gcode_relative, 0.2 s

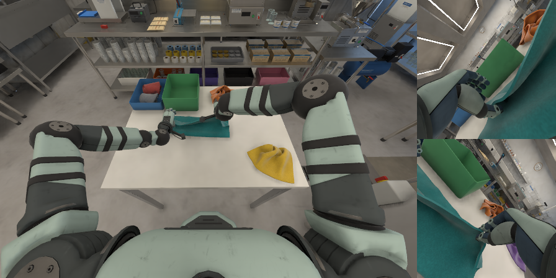R 620 -42 887, 18 0 -98, 98 2 18, 0, tips 13 30 106, 20 42 105, 2 42 107, -11 38 103. L 636 187 842, 57 0 -82, -82 -1 -57, 51, tips 13 -8 104, 18 -71 105, 3 -71 105, -10 -71 102. Base. Head 0 56. Camera 126 1 1412, 56 0 -83, 0 -100 0

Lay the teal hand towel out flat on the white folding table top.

T1 G91 G1 X0.0 Y0.0 Z0.0 A0.0 B0.0 C0.0 S0.4
T2 G91 G1 X0.4 Y2.9 Z-0.2
